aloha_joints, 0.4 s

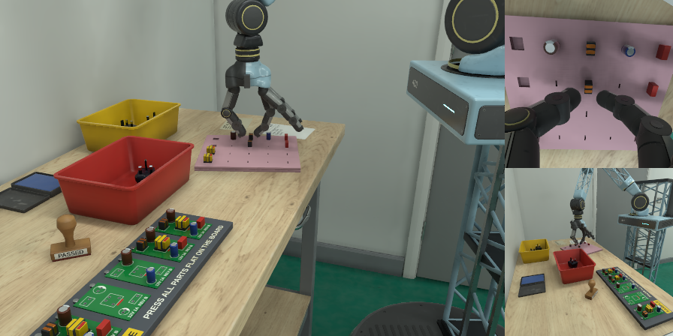R joints 53 40 39 125 -49 34 -156, 542 -182 61, -3 0 -100, -100 2 3, 18, tips 0 -22 176, 30 124 158, 0 20 178, -30 124 157. Torso joints 562. Camera 507 962 431, 2 -92 -39, -100 -2 0
[0.925, 0.699, 0.685, 2.180, -0.855, 0.585, -2.719, 0.12, 0.000, -0.022, 0.176, 0.030, 0.124, 0.158, 0.000, 0.020, 0.178, -0.030, 0.124, 0.157, 0.562]

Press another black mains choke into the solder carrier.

[0.901, 0.720, 0.655, 2.180, -0.887, 0.561, -2.697, 0.12, 0.000, -0.022, 0.176, 0.030, 0.124, 0.158, 0.000, 0.020, 0.178, -0.030, 0.124, 0.157, 0.562]
